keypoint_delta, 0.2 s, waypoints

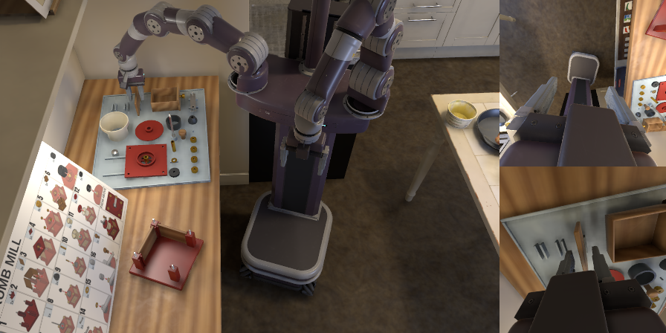R -457 1222 1337, 0 100 0, 99 0 11, 36. L 149 955 767, 0 100 0, -96 0 29, 94. Base. Camera 1292, 0 78 62, 100 0 0

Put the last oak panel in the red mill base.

R501505500499500501499501501 L500500500501500500501500500 B500500500
